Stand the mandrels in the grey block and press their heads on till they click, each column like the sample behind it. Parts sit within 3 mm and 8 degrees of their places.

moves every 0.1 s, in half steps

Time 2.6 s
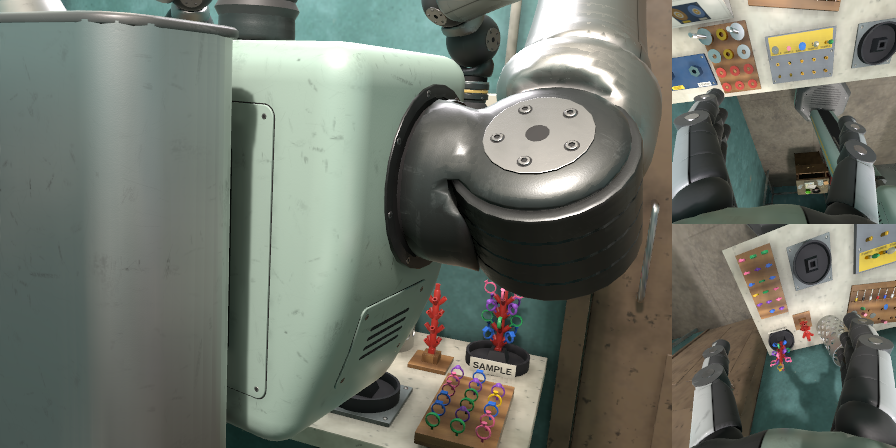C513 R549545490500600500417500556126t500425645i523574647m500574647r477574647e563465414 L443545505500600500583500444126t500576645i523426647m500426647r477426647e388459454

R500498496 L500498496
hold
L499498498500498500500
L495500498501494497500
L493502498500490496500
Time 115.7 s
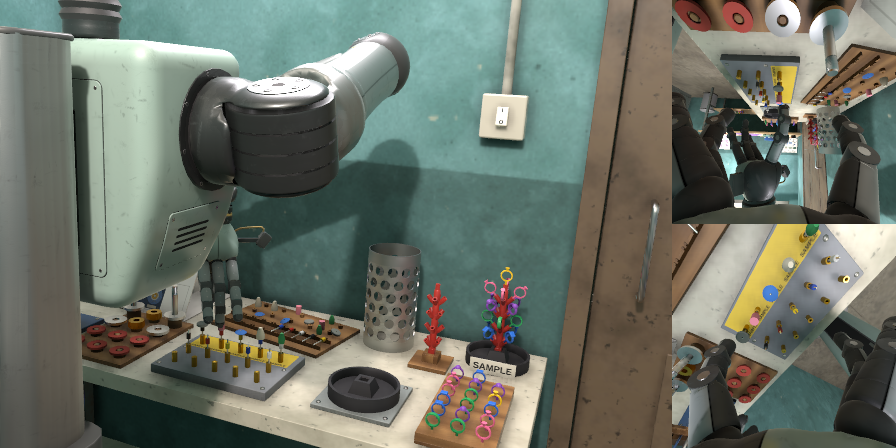C513 R455601509502600491529491405113t500433645i523603629m500564647r477602630e516498497 L429593533563573473543497590113t500567646i523398629m500436647r477397629e318513524

R557504498500534500500t500509500m500489500 L513494495510514505500t500491499m500510499
R550504502502536499500t500507500m500489500 L515494494512518504500t500493499m500511499
R545504506502538499500t500507500m500489500 L514492492515520505500t500494500m500511500
R540504509500540500500t500506500m500489500 L514492492515520505500t500494500m500511501
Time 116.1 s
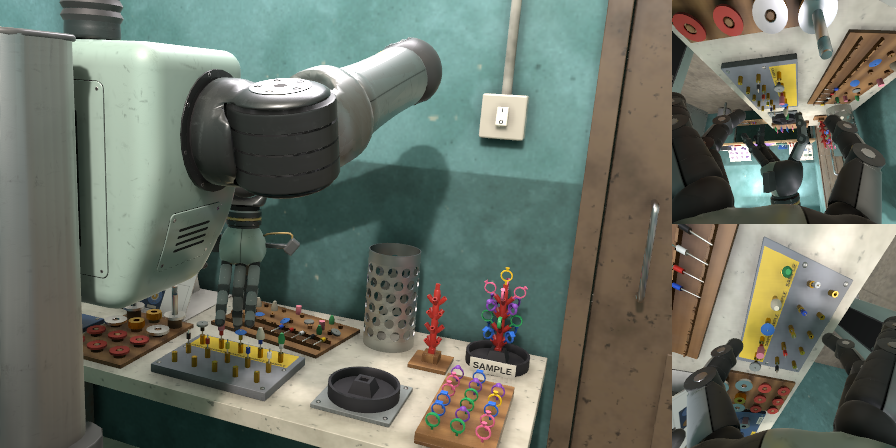C513 R466602510500600492501492400092t500442645i523603629m500551647r477602630e527499492 L432592533556578472555490583092t500558645i523398629m500449646r477397629e323510528

R534504511500540500500t500507499m500489496 L515492490515520505500t500493500m500511501
R531506514500540500500t500507499m500488492 L518490491516522503500t500492500m500512500
R527504515500538500500t500508500m500489488 L518490491516522503500t500491500m500511500
R525504516502540499500t500509498m500490487 L516492492518522502500t500491500m500511500
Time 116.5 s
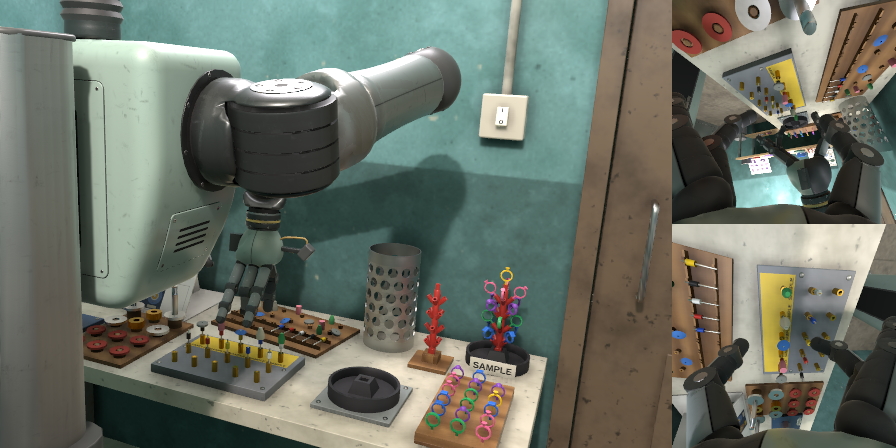C513 R472603514497600492471492405069t500450645i523603629m500536637r477602630e534502489 L435591531550582473568482571071t500550645i523398629m500462647r477397629e329506532

R522504517502540499500t500509495m500490491 L518492491518522502500t500491500m500511500
R520504518502540499500t500509492m500490495 L518492491517522500500t500491500m500512500
R516504520500540500500t500509490m500490499 L516492492516522498500t500491500m500512500
R514506520500538500500t500510488m500489500 L515492490516522498500t500491500m500512500
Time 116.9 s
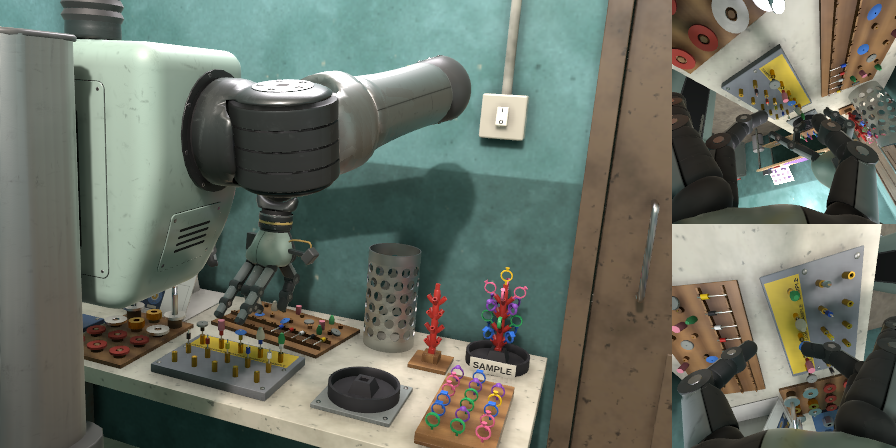C513 R476604519495600494443492418045t500462637i523603629m500524631r477602630e537505488 L439589530546586476579473555048t500541645i523398629m500475647r477397629e335503535

R512506521502538499500t500510491m500489500 L515492490516520498500t500490500m500507500
R510504520502540499500t500509494m500495500e500504500 L518492491516520498500t500489500m500506500
R510504522502540499500t500507498m500495500e498504501 L518492491516522496500t500488500m500504500
R509504522500540500500t500506500 L516492492517522494500t500487500
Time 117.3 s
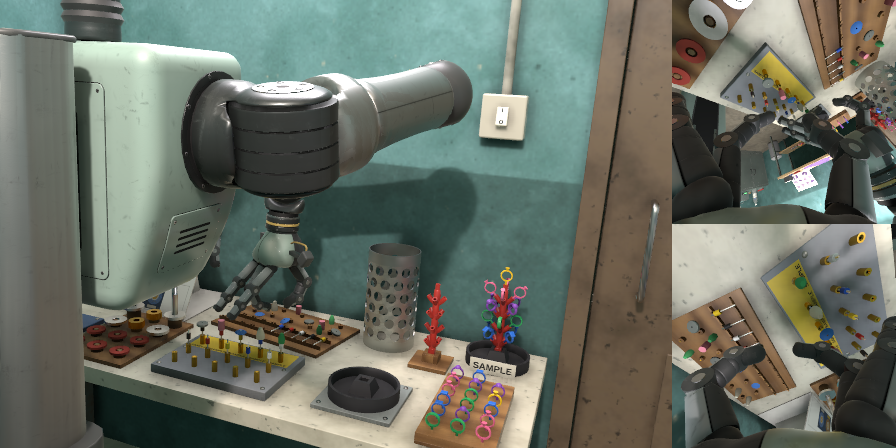C513 R478606524494600496421493439027t500472628i523603629m500516631r477602630e538507487 L442588528544587479586466538029t500529645i523398629m500482647r477397629e339500537

R508506521500540500500t500506501 L516492492517522494500t500487500
R506506521502538499500t500508501 L515492490515522494500t500497499m500505498r500501501
R504508522502538499500t500506500 L515492490514522492500t500498500m500501500r500500501
R504508522500540500500t500505500 L515492490514522491500t500497500
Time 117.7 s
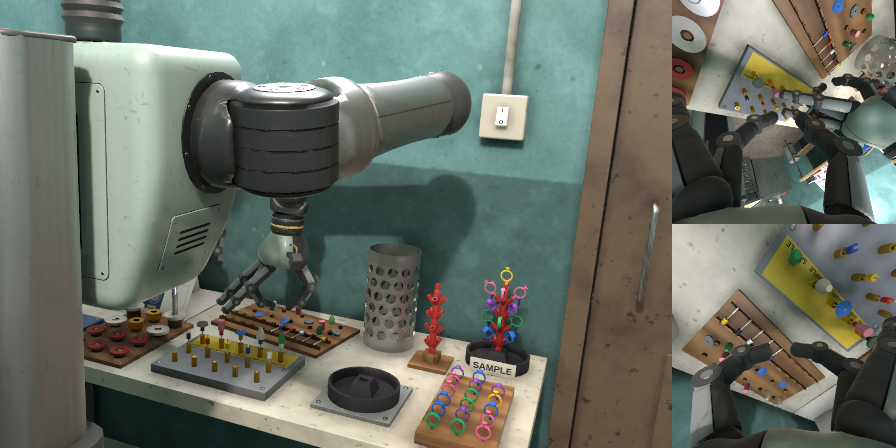C513 R479608530494600498406493466018t500479629i523603629m500514631r477602630e538510488 L446586527546587482589457518019t500522645i523398629m500485646r477397629e342499538

R502506523499540498500t500505500 L516492492514520491500t500497499m500501499
R501506521501540497500t500505500 L516492492514520491500t500494498i500503503m500507497r500502502
R500508522502540499500t500501499i500499501m500497499e486500509 L515494490513522489500t500498500i500499500m500499500r500499499
R500508522500538500500t500500499i500499500m500499500e483488511 L515494490513522489500t500498500i500500501m500501500r500499499
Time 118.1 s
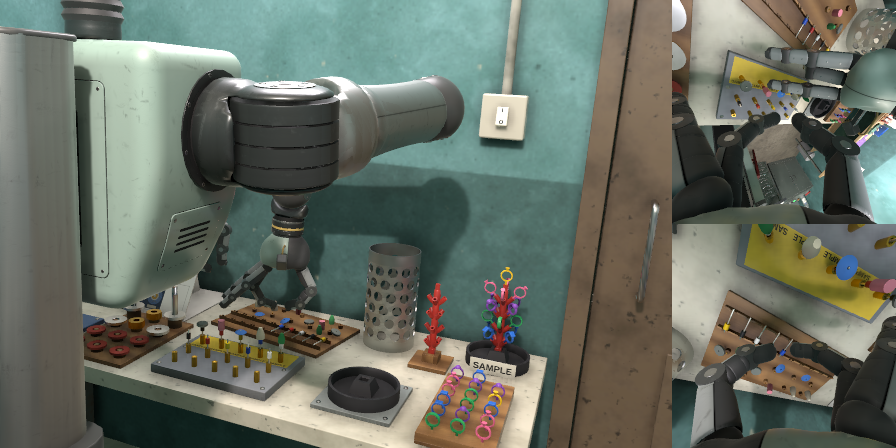C513 R479610535494600500400494496013t500482629i523602629m500513631r477602630e536512490 L449585525550585483586450499013t500518644i523398630m500487645r477399631e343499538

R498508522500538500500t500500499i500499500e483498511 L514492492513522489500t500496499i500502501m500504499r500501500
R497510520502540499500t500502500i500501499m500501500 L514492492512522487500t500499500i500500499m500497501r500498498
R497512520502540499500 L514492492510520488500
R497512520500540500500i500501500 L514494492510520488500t500501501r500497498
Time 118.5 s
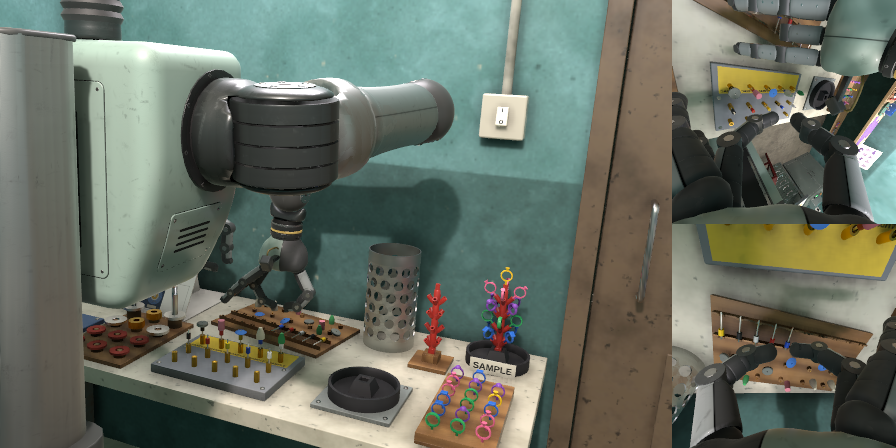C513 R479612540495600501404495526013t500484629i523603629m500514631r477602630e533513492 L452584524554582482580443481014t500517644i523399629m500485646r477400632e342500538

R493514515500538500500 L514494492508520488500i500499500r500496496
R492514512502534499500 L512494493507518489500i500500501r500497497e503502501
R493514509502528499500 L511494494507514489500i500500501r500498498
R496512506500522500500 L509496495505512490500
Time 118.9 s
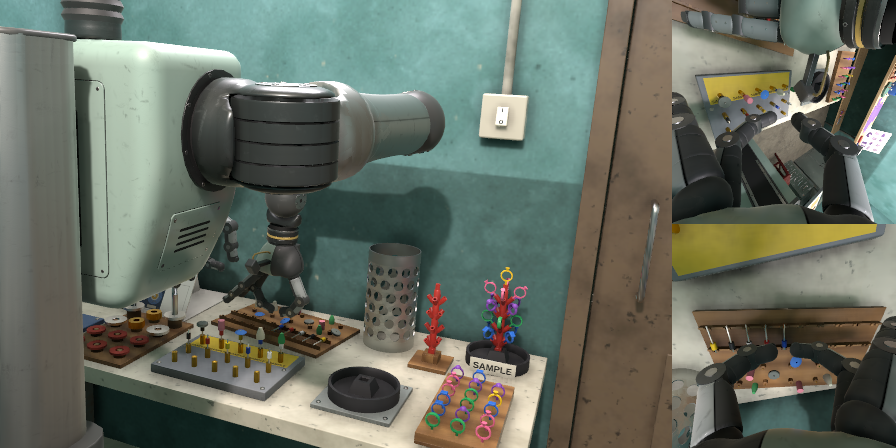C513 R477616543496600503413495549012t500484629i523603629m500514631r477602630e530518494 L455583523559578479571438468016t500517645i523398629m500484646r477397629e342500538

R496512501500514500500 L506498493503510492500
R497514499 L507496495502508495500i500499499
R501516497
R501516497500500500500
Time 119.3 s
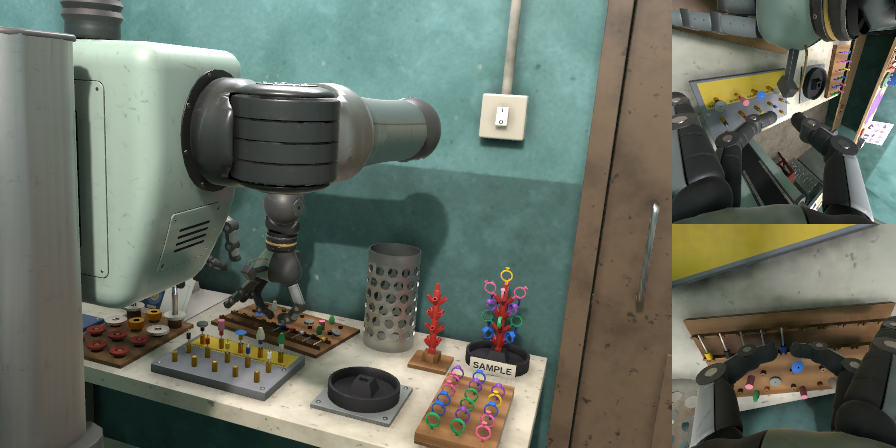C513 R477619544496600503415495553012t500484629i523603629m500514630r477602630e529520494 L456583523560577477568436464016t500517645i523399630m500484646r477397629e341502538

R501510497
hold
hold
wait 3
L503500497
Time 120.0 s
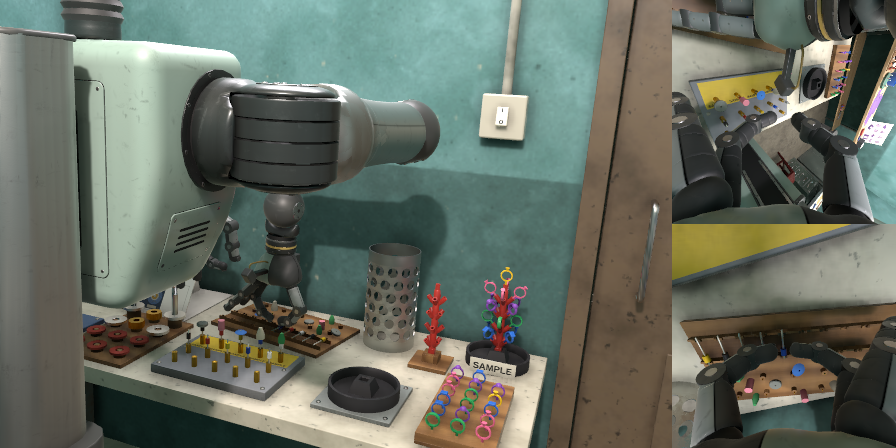C513 R477620544496600502415495553012t500484629i523603629m500514630r477602630e529521494 L456583523560577477568436464016t500517645i523399630m500484646r477397629e341502538

hold
R503498497
hold
hold
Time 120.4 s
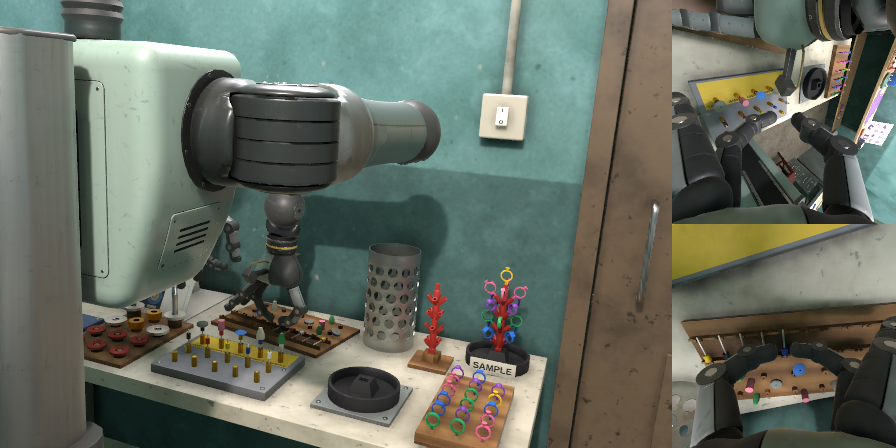C513 R477620544496600502415495553012t500484629i523603629m500514630r477602630e529521494 L456583523560577477568436464016t500517645i523399630m500484646r477397629e342502539

R499506496
R499514496
R499518496
R501516497
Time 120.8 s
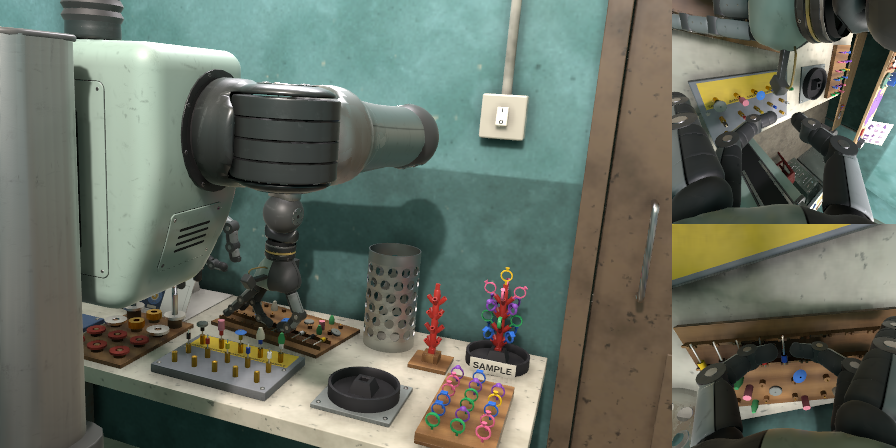C513 R476623543496600502415495553012t500484629i523603629m500514630r477602630e528523494 L456583523560577477568436464016t500517645i523399630m500484646r477397629e342502539

R501510497
R501506497
R501506497
hold
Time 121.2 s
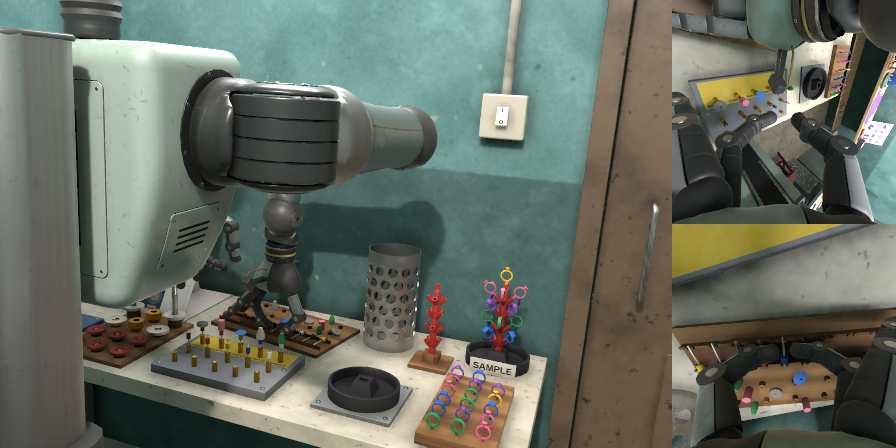C513 R476624544496600502415496553011t500485628i523603629m500514630r477602630e528524495 L456583523560577477568436464016t500517645i523399630m500484646r477397629e342502539

Rt500500501m500498500
Rt500503501m500495500 L501498497
hold
Rt500503501m500495500
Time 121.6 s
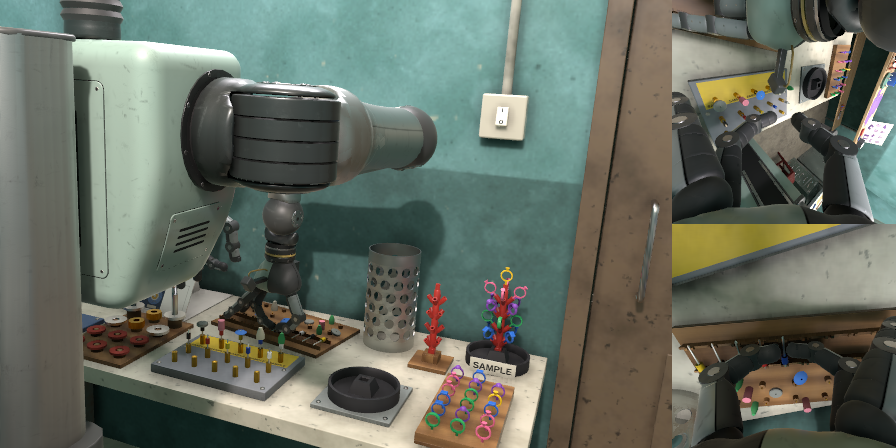C513 R477624544496600502415496553004t500488628i523603629m500510631r477602630e528524495 L456583523560577477568436464016t500517645i523399630m500484646r477397629e342502539

Rt500503501m500495500
Rt500503501m500495500
Rt500503501
Rt500503501
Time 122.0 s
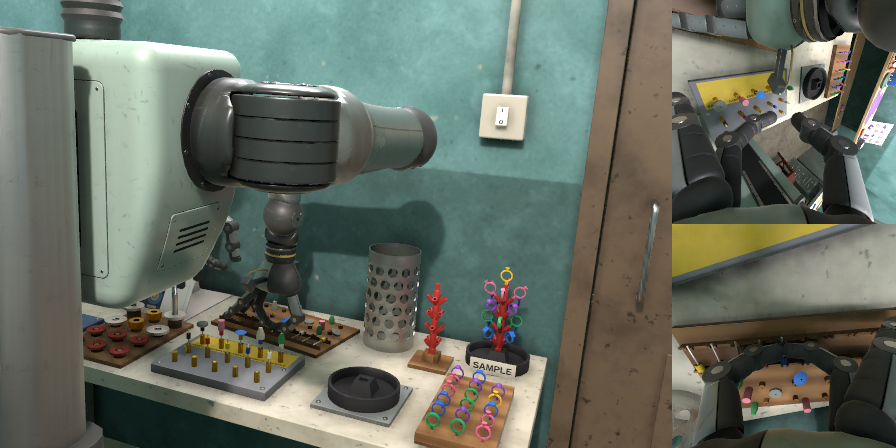C513 R477624544496600502415496553000t500491628i523603629m500506631r477602630e528524495 L456583523560577477568436464016t500517645i523399630m500484646r477397629e342502539

Rt500503501
Rt500500499m500496498
Rt500501499i500497502m500494497r500496503
Ri500496504r500494505
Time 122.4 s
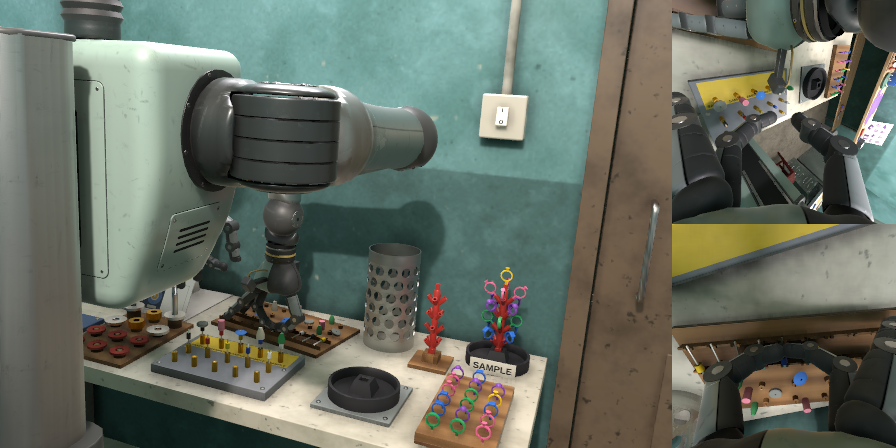C513 R476624544496600502415495553000t500491628i523601631m500505631r477600631e528524495 L456583523560577477568436464016t500517645i523399630m500484646r477397629e342502539

Rt500502499i500496504r500494505
Ri500494505r500494505
R500498496i500496503r500494504
R500484496503498501500
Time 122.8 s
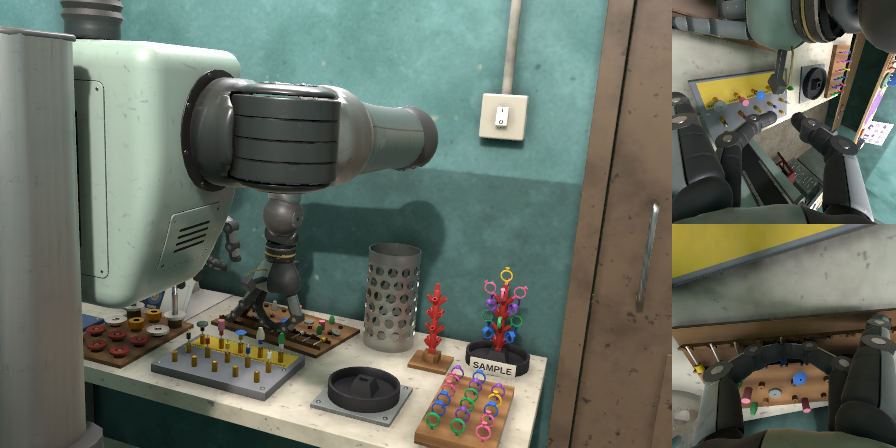C513 R476624543496600503415495552000t500491628i523593637m500504630r477595635e528524494 L456583523560577477568436464016t500517645i523399630m500484646r477397629e342502539

R502466495506492498500e507472497
R499454492511476494500t500503498r500497502
R495450487516460492500 L501498497
R495448482522446491500
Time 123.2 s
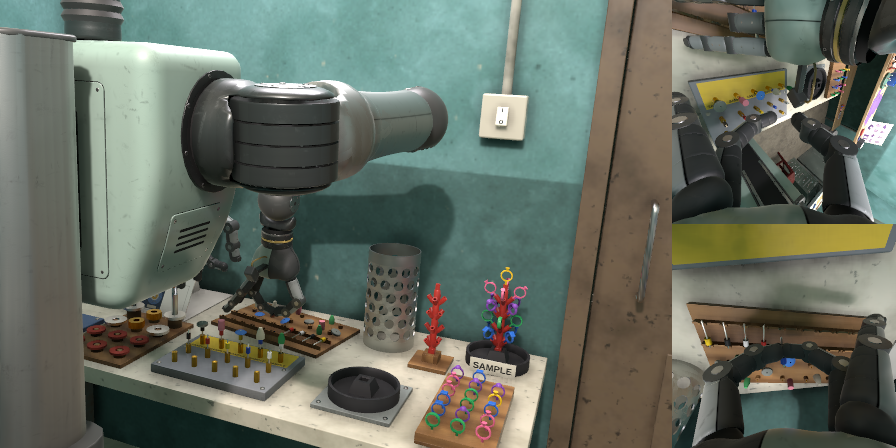C513 R476614542499599512405495531000t500491628i523591638m500504630r477591638e531516493 L456583523560577477568436464016t500517645i523399630m500484646r477397629e342502539

R496448478525440493500 L494500502
R496454474526438495500 L475500518
R496460474529438498500e550474462 L456498536
R494466472529438502500e561484451 L446498548
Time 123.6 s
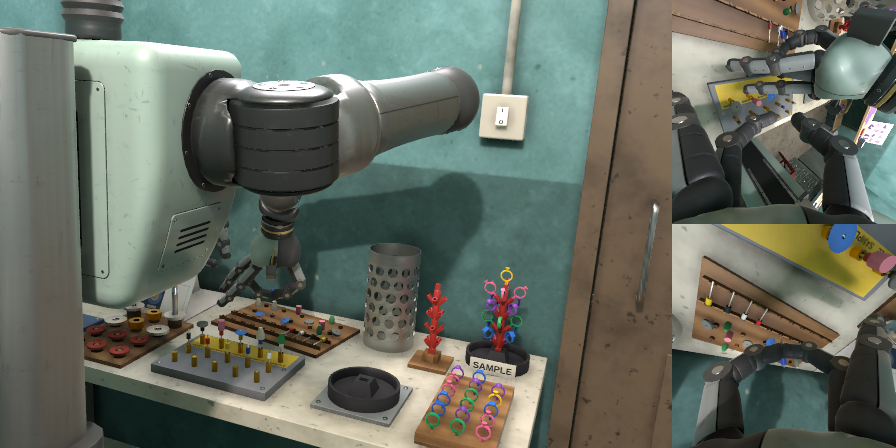C513 R475604537491595531401497483000t500491628i523591638m500504630r477591638e540508486 L449583529560576477568436464016t500517645i523399630m500484646r477397629e336503536

R494468472528438506500e569494440 L453498550502502499500
R498474473527438509500e574508429 L482502537
R501474474527438513500e578520417 L519502521500500500500
R501478474523438517500e571528415 L556504496
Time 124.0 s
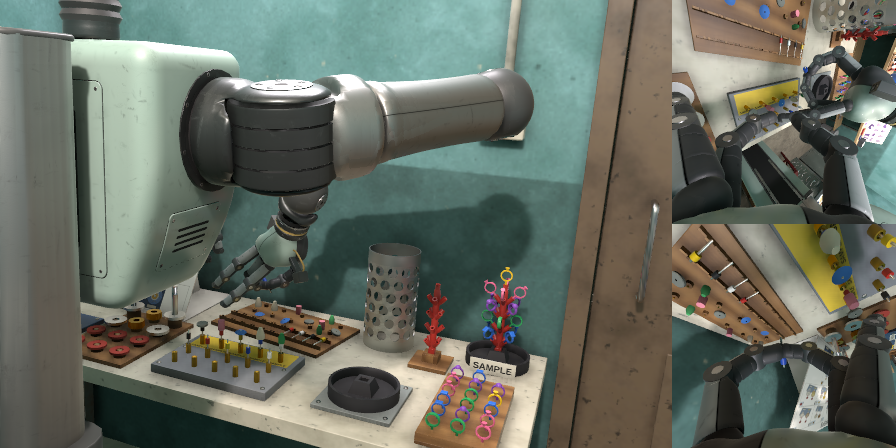C513 R473599532467586540420498440000t500491628i523591638m500504630r477591638e556509471 L448583536560576477567436463016t500517645i523399630m500484646r477397629e333503534

R498484473522436519500e558534420 L576506480
R497490475520438520500e544528434 L571506473
R497494480517444521500 L555508477
R497498486513456518500 L537512484
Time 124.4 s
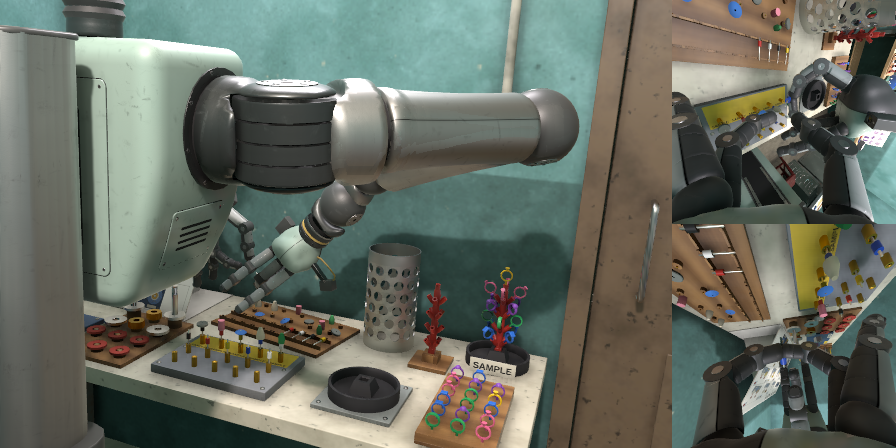C513 R472596527440574531454499411000t500491628i523591638m500504630r477591638e566515457 L462585531560577477567436463016t500517645i523399630m500484646r477397629e347502541

R498504488509470512500 L519516488
R498502494502486506500
R499500496501496502500t500504498m500497499
hold
